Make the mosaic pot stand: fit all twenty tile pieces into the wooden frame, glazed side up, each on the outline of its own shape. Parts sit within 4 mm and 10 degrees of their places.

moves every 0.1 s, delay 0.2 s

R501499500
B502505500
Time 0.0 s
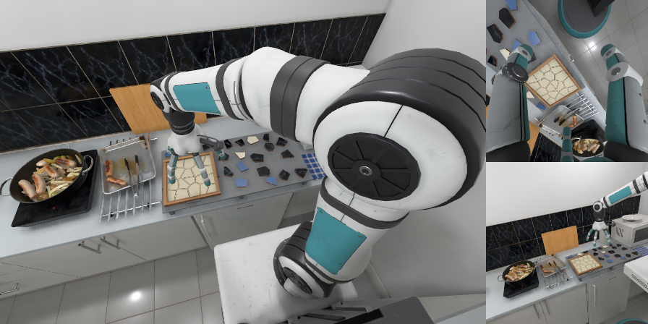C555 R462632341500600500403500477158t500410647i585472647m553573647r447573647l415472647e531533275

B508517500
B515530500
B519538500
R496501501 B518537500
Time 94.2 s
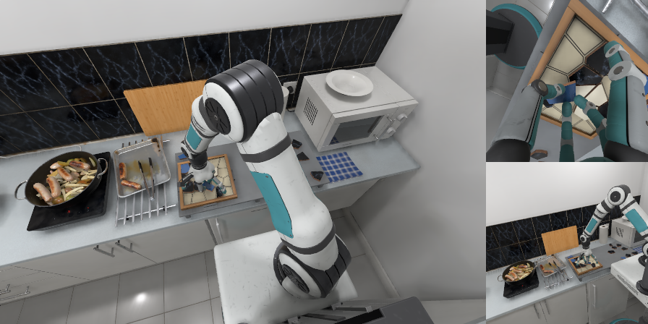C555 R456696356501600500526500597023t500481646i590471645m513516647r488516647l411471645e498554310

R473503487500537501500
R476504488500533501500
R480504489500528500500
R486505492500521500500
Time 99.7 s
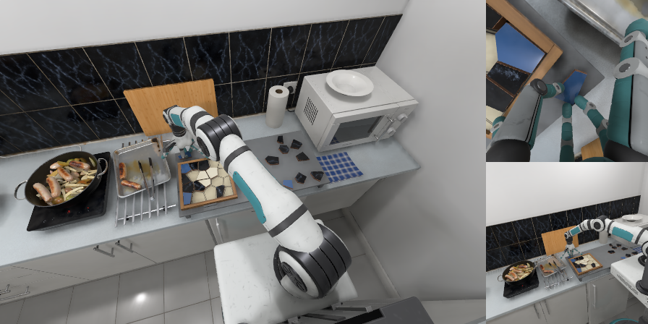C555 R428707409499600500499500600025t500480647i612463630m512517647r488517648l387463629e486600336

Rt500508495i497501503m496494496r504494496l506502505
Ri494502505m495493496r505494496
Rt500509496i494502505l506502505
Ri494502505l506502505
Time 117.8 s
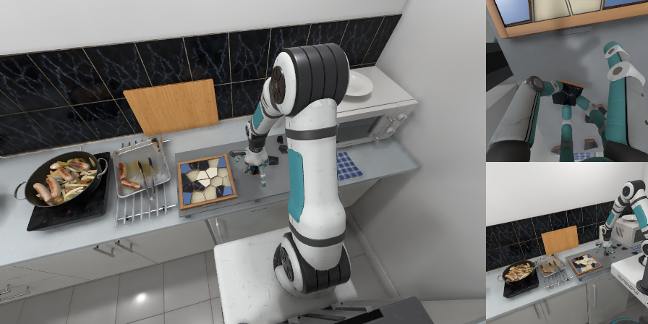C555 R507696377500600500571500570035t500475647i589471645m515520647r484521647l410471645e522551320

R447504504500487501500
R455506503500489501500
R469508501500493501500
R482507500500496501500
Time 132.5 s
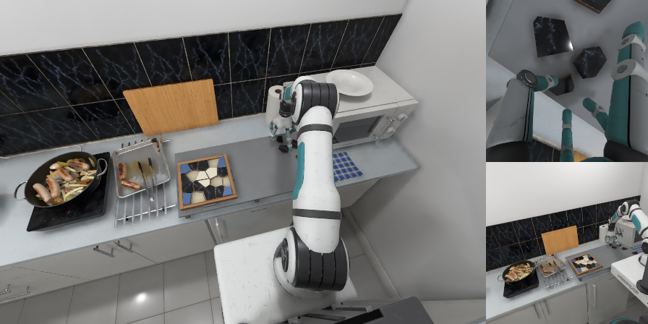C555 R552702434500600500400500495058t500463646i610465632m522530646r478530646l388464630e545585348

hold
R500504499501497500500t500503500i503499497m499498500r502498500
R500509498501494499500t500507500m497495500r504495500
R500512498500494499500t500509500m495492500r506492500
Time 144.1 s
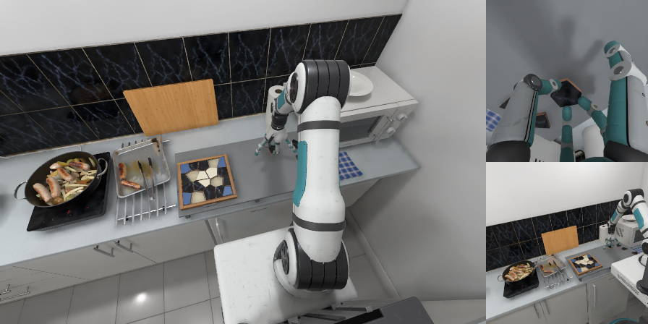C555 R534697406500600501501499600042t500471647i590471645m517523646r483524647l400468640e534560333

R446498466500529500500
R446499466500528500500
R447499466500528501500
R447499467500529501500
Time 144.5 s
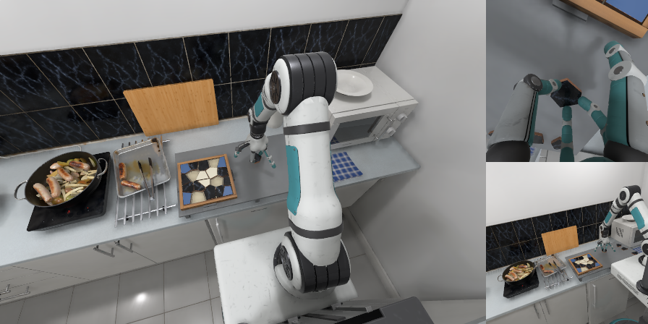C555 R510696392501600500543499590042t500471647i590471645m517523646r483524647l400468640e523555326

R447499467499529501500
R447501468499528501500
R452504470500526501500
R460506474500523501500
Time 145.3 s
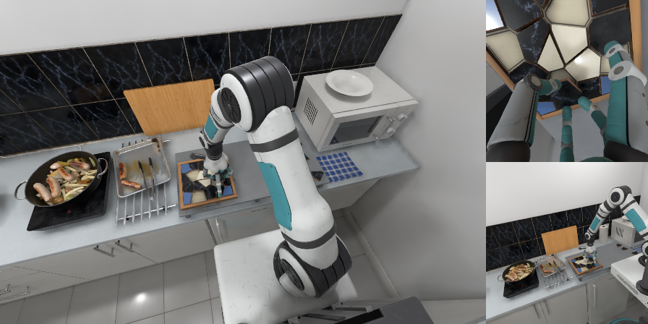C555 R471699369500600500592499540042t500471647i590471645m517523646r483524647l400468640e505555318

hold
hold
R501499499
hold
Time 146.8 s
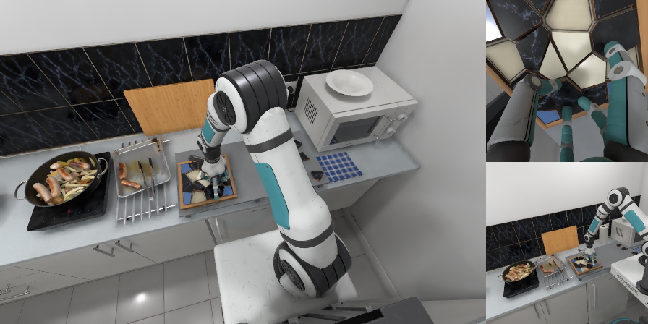C555 R470703368500600500592500538042t500471647i590471645m517523646r483524647l400468640e504557319

R501502500
hold
hold
hold
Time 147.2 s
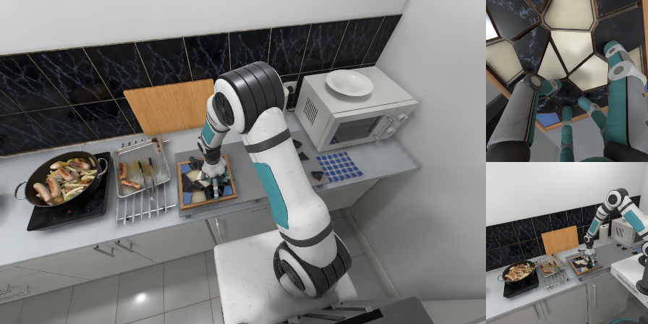C555 R470704368500600500592500538042t500471647i590471645m517523646r483524647l400468640e503558320

Rt500505497i502499499m498497498r503496497l499500499
R501498499t500495499i511496494m503505499r497504499l494498495
R501496499t500485500i519494488m509512500r492511500l493498494
R501495499t500483501i516495489m510514501r490513501l491497492
R502493499i512496491l491497492
R503490500i507498494
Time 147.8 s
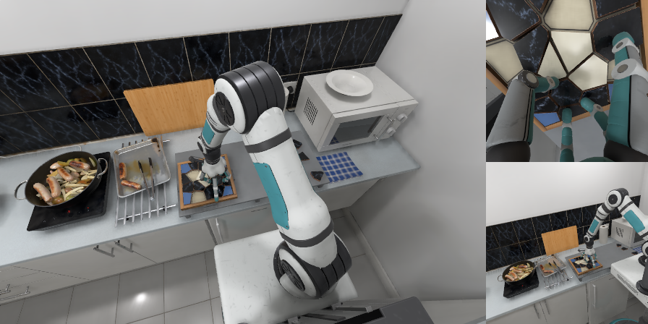C555 R470703368500600500592500538065t500459646i606466635m523532646r476533647l394466635e504557319

R508488503500501500500l496499497
R516489508500503500500
R531491517500506500500m501501500
R544493524500509500500
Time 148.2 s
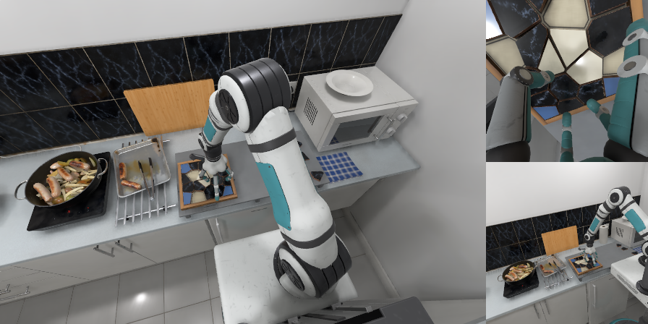C555 R473699370500600500593500536076t500454647i612464630m527537647r473537647l387463629e507555318

R552495528500511500500
R553497529500511500500
R553498529500511500500
R553498529500511499500
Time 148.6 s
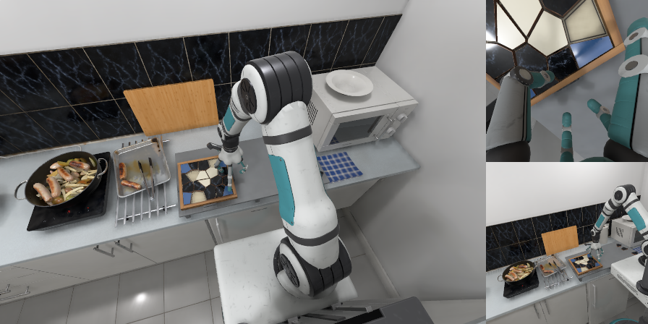C555 R491697380499600500597501524076t500454647i613464629m527537647r473537647l387464629e514554321

R554499529500511499500
R554499529501511499500
R553499529501511500500
R553499529500510500500
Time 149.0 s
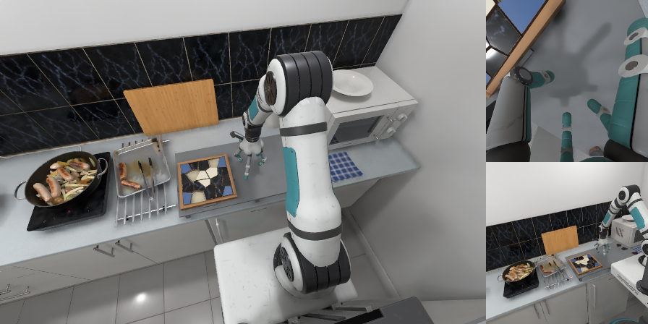C555 R516697394500600500600500506076t500454647i613464629m527537647r473537647l387464629e528557328

R553499529500510499500
R553499529501511499500
R553499529501511499500
R553499529500511500500
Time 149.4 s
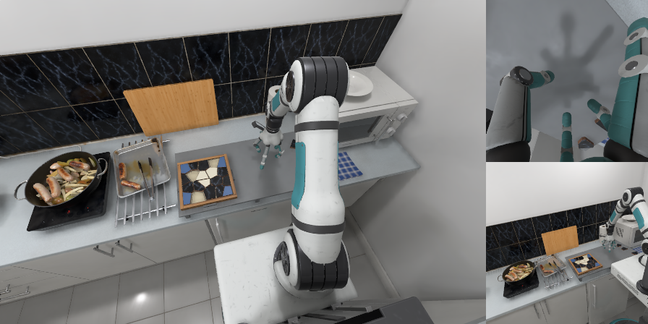C555 R536697405500600500600500492076t500454647i613464629m527537647r473537647l387464629e536561333

R553501529500511500500
R552502528501511499500
R547505525501510499500
R540507522500508500500
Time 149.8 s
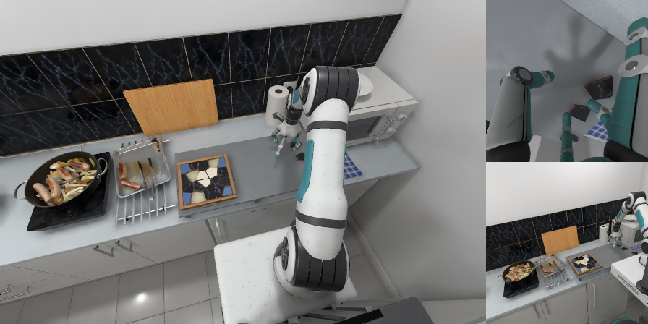C555 R561698419499600500596500474076t500454647i613464629m527537647r473537647l387464629e549571340

R528509516500506500500
R517508509501503499500
R507504503501501499500
hold
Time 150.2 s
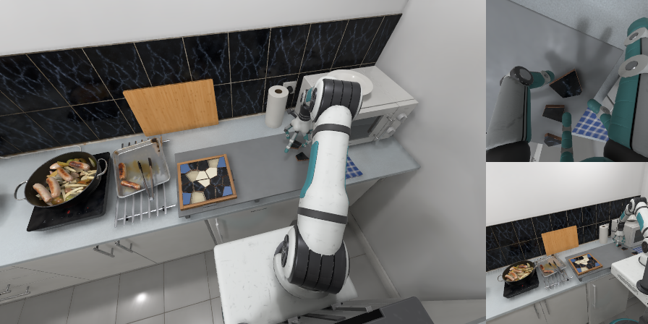C555 R574701426499600499594500465076t500454647i613464629m527537647r473537647l387464629e555581344

hold
hold
hold
hold
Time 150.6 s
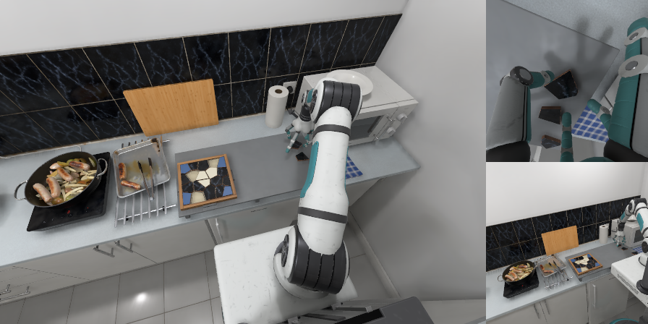C555 R574702427500600500594500465076t500454647i613464629m527537647r473537647l387464629e556581345

R499499499
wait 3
R499504498t500504500m498497500r503497500
R499510497500501500500t500507500m496494500r505494500
R499512498t500510500m494492500r506492500
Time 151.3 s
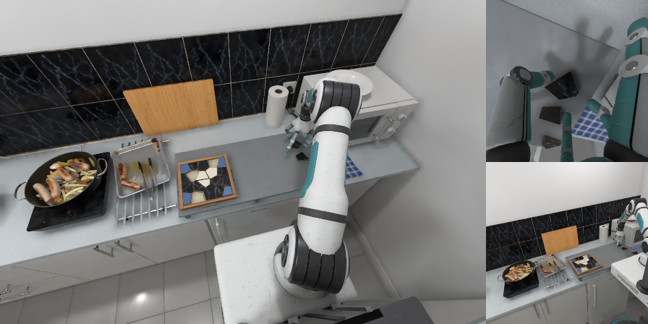C555 R574702427500600500594500465075t500455647i613464629m527537647r473537647l387464629e555581345

R500511499t500510500m493491500r507491500
R500508499t500511500m493491500r507490500
R500504498t500511500m493491500r507490500
Rt500505500m497496500r503495500
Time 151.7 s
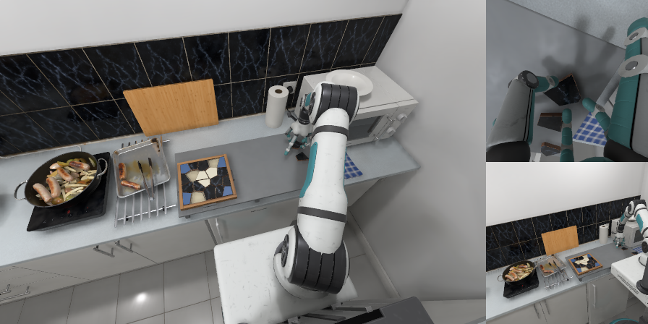C555 R574708427500600500593500464050t500468647i613464629m520527647r481527647l387464629e556584346

Rt500505499m496495499r501499499
Rt500502499m498498499r502497498
Rt500505498i497501502m497495498r504494498l502501502
Rt500508497i494502505m495493497r506492497l506502505
Ri494502505
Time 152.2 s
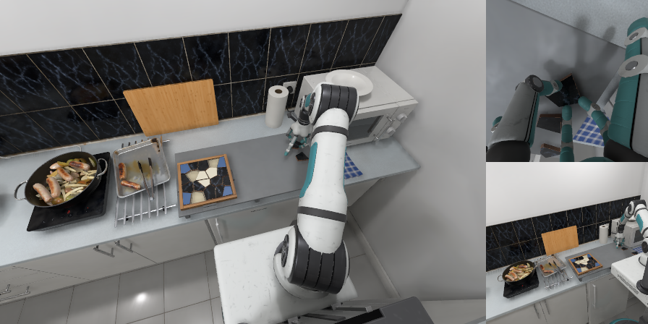C555 R574707427500600500593500464040t500473647i612464630m517523647r484523647l387464629e556584346

Ri494502505l506502505
R499498499i494502505l506502505
R499494499i494502504l506502505
R500488499i494502504l506502504
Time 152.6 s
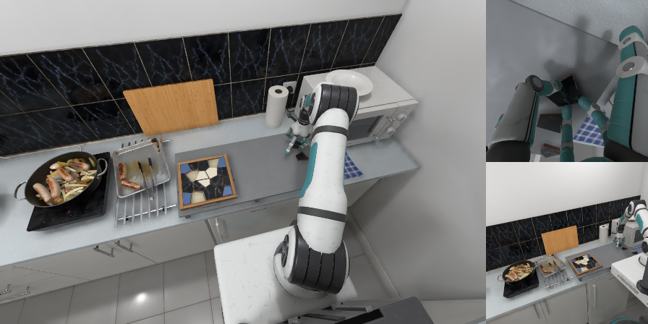C555 R574707427500600500593500464039t500473647i605466635m517523647r484522647l394466635e556584347

R499483498500499500500t500509496i493502504l507502504
R494481494500496500500i493502504l507502504
R485482489500492500500i494502504l507502504
R470486480500485500500i495502503l507502504
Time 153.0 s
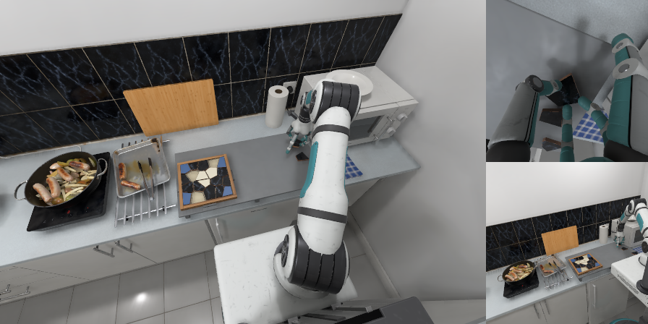C555 R573702426500600500594500466039t500473647i596469641m517523647r485522647l403469641e555580344

R457490472500479500500i495502503
R450492467500475500500
R448494466500474500500
R448496466500474501500
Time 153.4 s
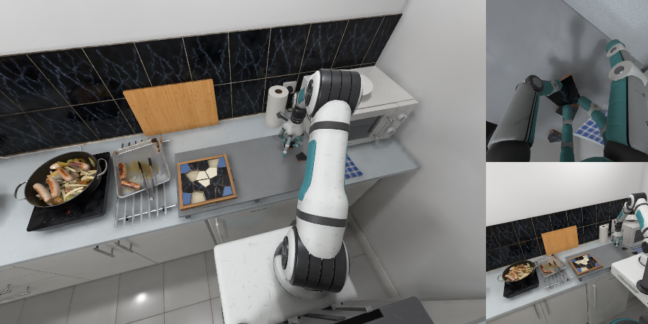C555 R557697416500600500600500494039t500473647i591471644m517523647r485522647l409471645e547568338

R449498466499474501500
R449498466499474500500
R449498466500474500500
R449499466500474501500
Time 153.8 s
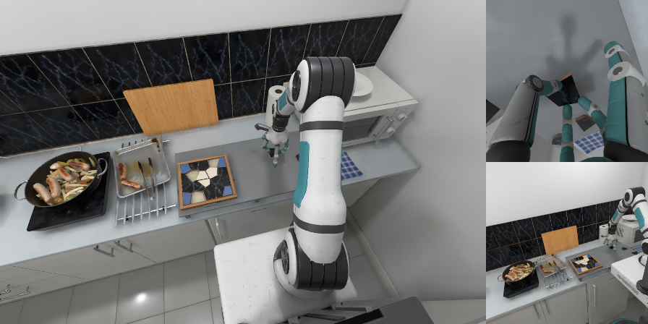C555 R534696402500600500594500533039t500473647i590471645m517523647r485522647l410471645e536559331

R449499466499473501500
R449499466499473501500
R449499466500474501500
R450499466500474501500
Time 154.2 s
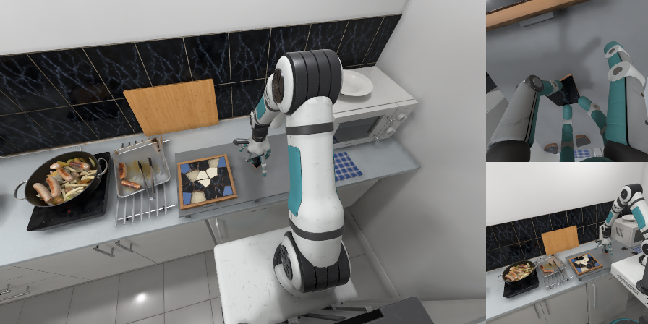C555 R512696387500600500574500567039t500473647i590471645m517523647r485522647l410471645e526554325

R450498467500474500500
R449499467499474500500
R449499466499474501500
R450499466500474501500
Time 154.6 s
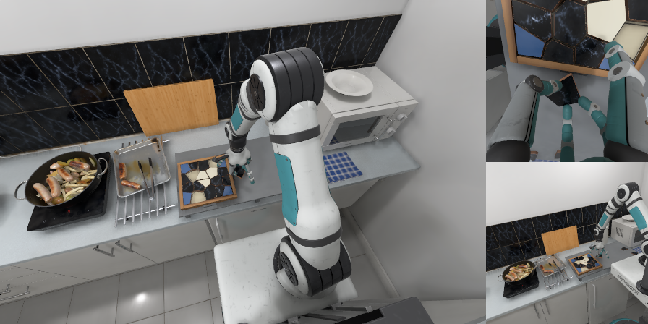C555 R490696373501600500543500590039t500473647i590471645m517523647r485522647l410471645e515551318

R450499466500474501500
R450500466499474501500
R451501467499474501500
R455504470500476501500
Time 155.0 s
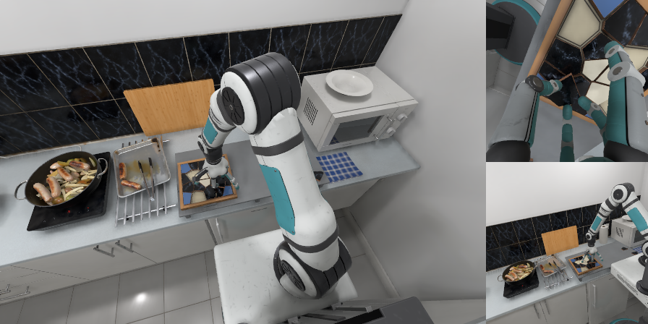C555 R467696359500600500505500600039t500473647i590471645m517523647r485522647l410471645e505551312

R461506475500480501500
R473507482500486501500
R485507489499491501500
R494504495
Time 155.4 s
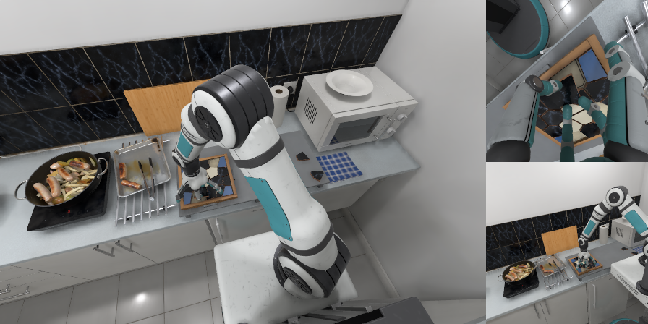C555 R451699349500600500475500597039t500473647i590471645m517523647r485522647l410471645e496554308

hold
hold
hold
hold
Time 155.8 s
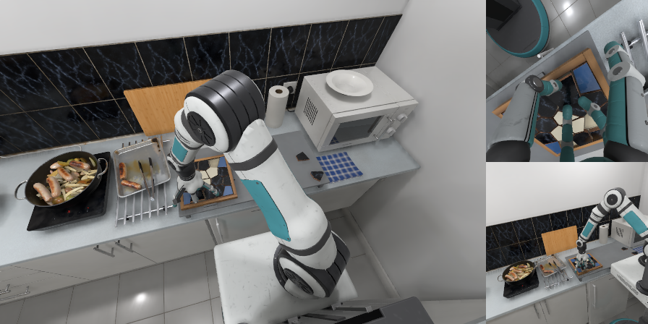C555 R449700347500600499472500596039t500473647i590471645m517523647r485522647l410471645e494555308

hold
R503499500
hold
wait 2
R501500499
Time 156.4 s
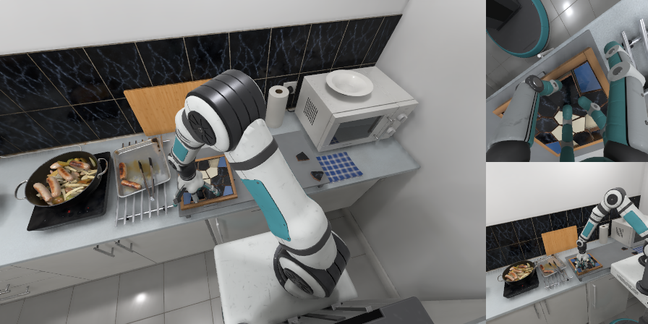C555 R449700348500600499472500596039t500473647i590471645m517523647r485522647l410471645e494555308

R501502500501499500500
R501504500
R501504500
R501504499500500500500
R501504499
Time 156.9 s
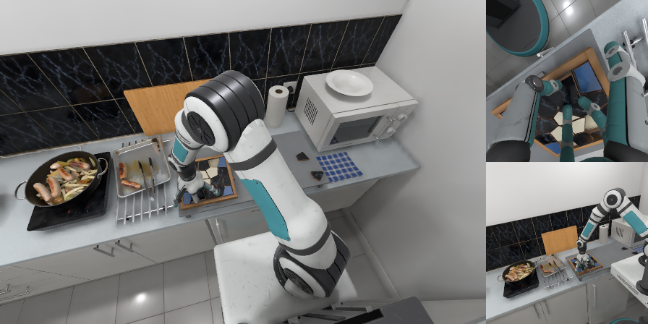C555 R449702348500600500471500596039t500473647i590471645m517523647r485522647l410471645e493556309

R501504499
hold
hold
hold
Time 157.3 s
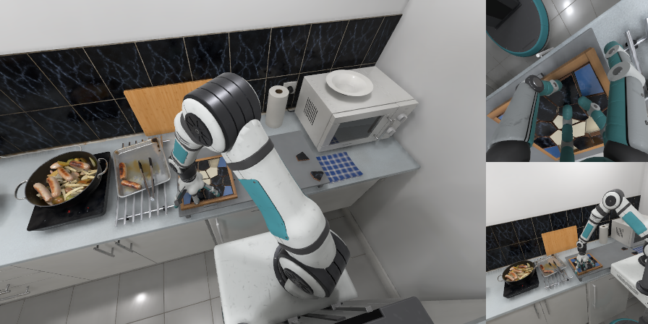C555 R449704348500600500471500596039t500473647i590471645m517523647r485522647l410471645e493557309

R502498499i499500500l501500500
Rt500505497i504498498m497497497r502496497l497499498
R501497500t500495499i513495492m503504499r496504499l487496492
R501496500t500487500i517494489m507510500r492510500l483494489
R501492499t500486500i516495489m508511500r491511500l483494488
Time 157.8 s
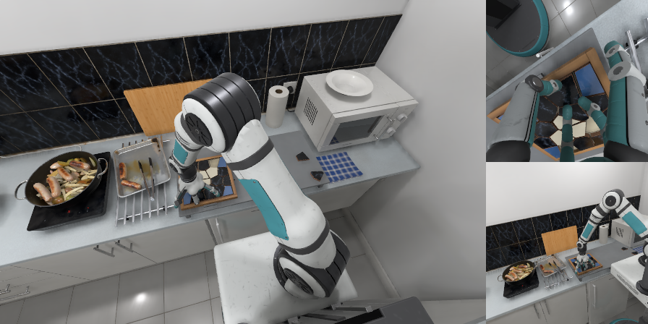C555 R449704348500600500471500596040t500472646i594469643m517523646r484522646l406469643e493557309

R503489499i513496490m505507500r494508500l488496490
R509488502i507498494l493498494
R519489507500501500500t500499500
R535491515500503500500
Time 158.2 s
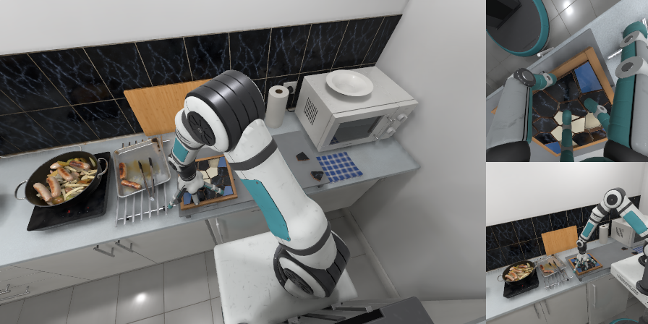C555 R450700348500600500471500596065t500459646i611464631m524533646r476533646l389464631e494555308

R549494522500504500500
R557496525500505500500
R559497525500505500500
R560497525500504499500
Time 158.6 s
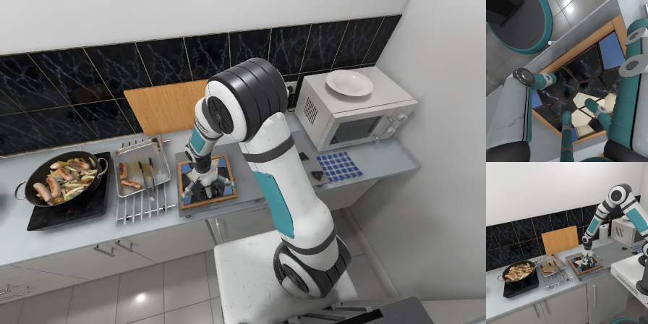C555 R469697357499600500476500597067t500458646i612464629m524533646r476533646l387463629e505551311

R559498526500504499500
R559499526501504499500
R560499526501505499500
R560498526500505499500
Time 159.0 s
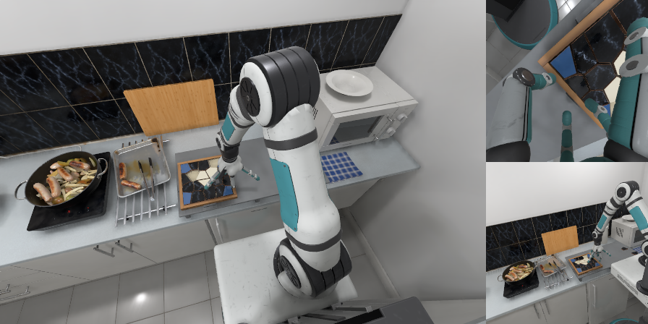C555 R494697368499600500482500598067t500458646i612463629m524533646r476533646l387463629e517549316

R560499526500505499500
R560500526501504499500
R560499526501504499500
R560499526500505499500
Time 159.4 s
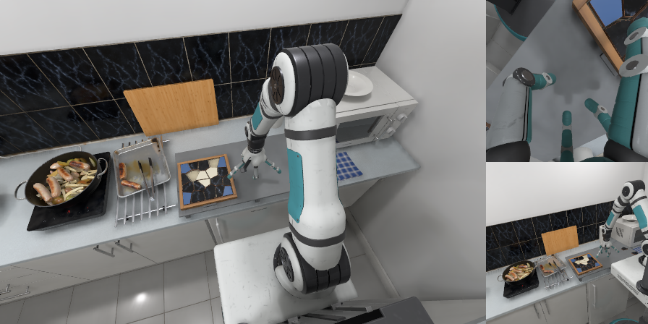C555 R519697379499600500489500599067t500458646i612463629m524533646r476533646l387463629e529550321

R560499526500505500500
R559499526501504500500
R559500526501504499500
R559501526500505499500
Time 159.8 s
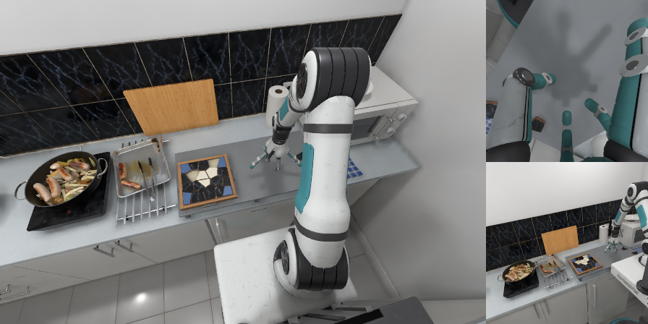C555 R544697390499600500496500600067t500458646i612464629m524533646r476533646l387463629e541554326

R558502525500505499500
R553504523500504499500
R545507520501503499500
R532509514501502499500
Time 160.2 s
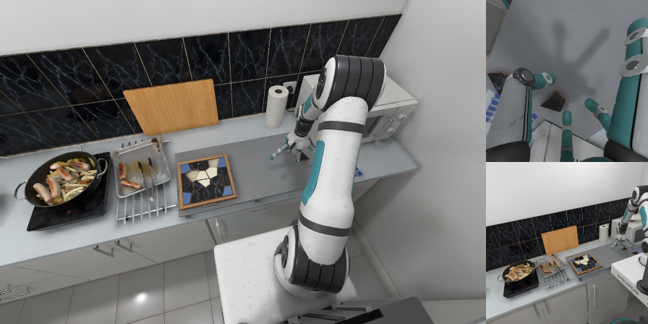C555 R568698401499600499503501600067t500458646i612464629m524533646r476533647l387463629e553562332

R519509507500502499500
R508505503
hold
R500498499501500500500
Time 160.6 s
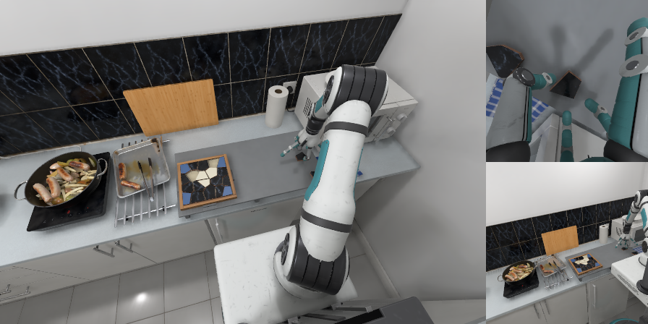C555 R578702405500600499505501600067t500458646i612464629m524533646r476533646l387463629e558567335

hold
hold
hold
hold
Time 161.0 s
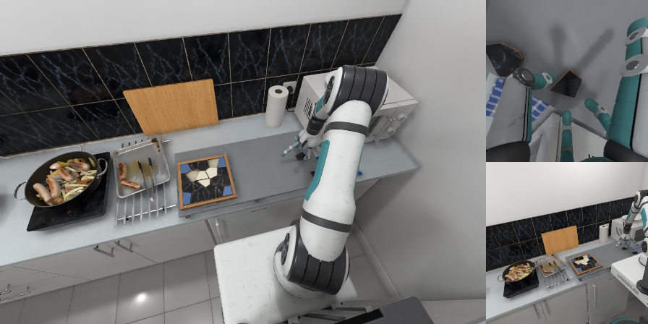C555 R578701405500600500505500600067t500458646i612464629m524533646r476533646l387463629e558567335

R499500498
R498500498
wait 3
R500504499t500503500m499498500r502497500
R500510500t500506500m497495500r504495500
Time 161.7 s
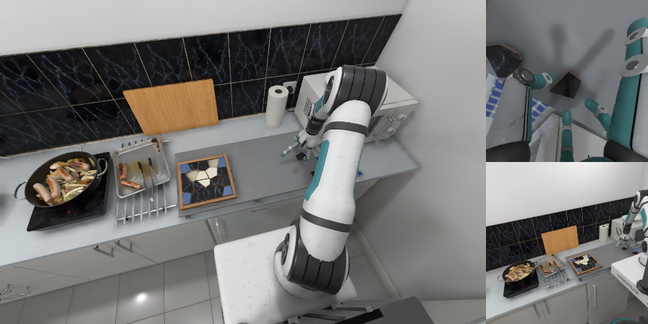C555 R578702405500600500505500600067t500458646i612464629m524533646r476533647l387463629e557567335

R500513500t500509500m495493500r506492500
R500511499t500510500m493491500r506491500
R500507499t500511500m493491500r507491500
R501503499t500511500m493491500r507491500
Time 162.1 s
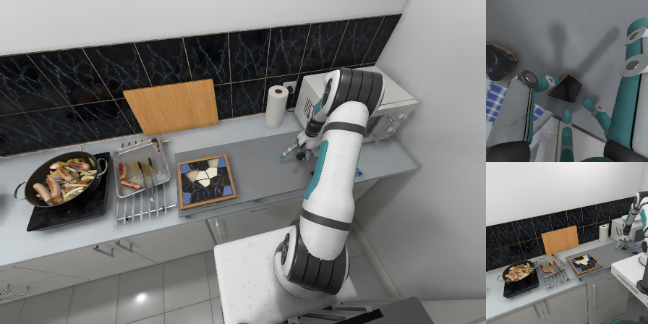C555 R578707405500600500505500600049t500468646i612464629m519527646r481526647l387463629e558570337

R500501499t500504500m499498500r501498500
R500500499t500504498i498501502m498497498r503496498l502501502
Rt500507497i495502504m496494497r505493497l506502505
Rt500506498i494502505m496495498r505494497l506502505
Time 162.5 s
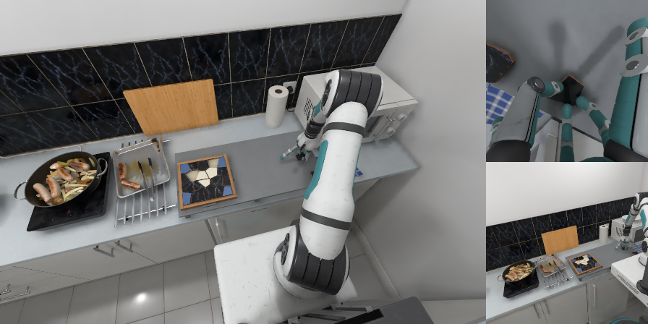C555 R578708405500600500505500600033t500477646i612464629m515520646r485520647l387463629e558571338

Rt500505499i494502505m497496499r504495498l506502505
Rt500506497i494502505m496495498r504494497l506502505
Rt500507497i494502504r505493497l506502505
R500498499i494502504l506502504
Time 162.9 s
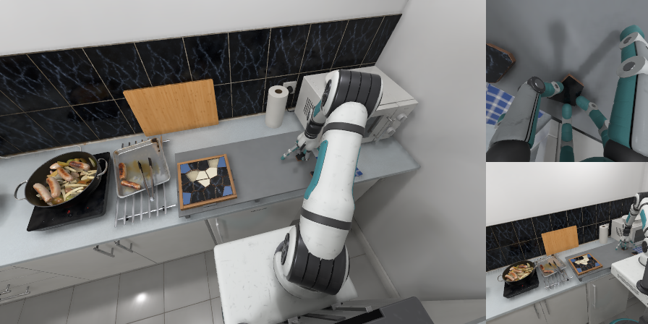C555 R578708406500600500505500600032t500477646i605466635m514520646r485520647l395466635e558571338

R500494499i493502504l506502504
R500488499t500506497i493502504r505495497l507502504
R498483499t500505498m497496498r504496497l507502504
R491481498500497500500i497501502
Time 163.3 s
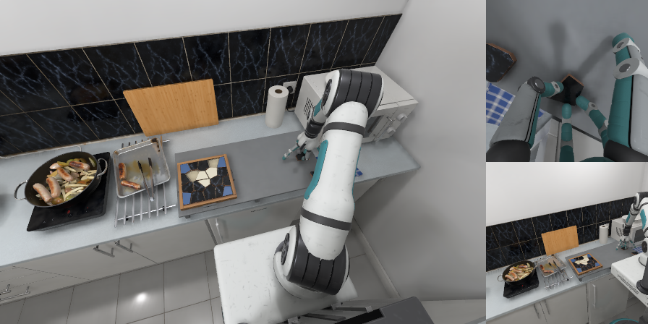C555 R578705405500600500505500600032t500477646i597469640m514519646r485519647l402468641e558569337

R481482496500494500500i498501502
R463485495500488500500
R447490494500483500500
R438494493500480500500
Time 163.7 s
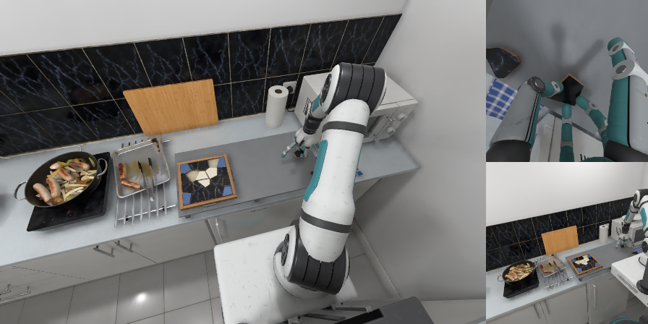C555 R569698405500600500496500600032t500476647i594470643m514519646r486519647l407470643e553564334

R436495493500480500500
R436496493500480500500
R436497492500479500500
R436498492500479501500t500506497i499500500r504495497
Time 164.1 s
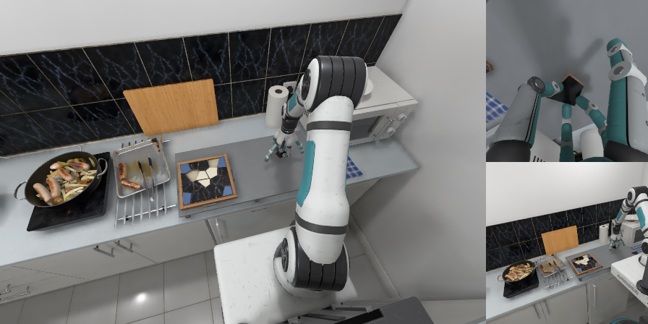C555 R543697402501600500467500594032t500476647i593470643m514519646r486519647l407470643e540560332

R437498493499479501500i498500501r504495498l502501501
R437499493499479501500r504495497
R437499493500479501500t500507497i498501501m496495497r505494497l502501501
R437499493500480501500t500506497i498501501r504495497l502501501
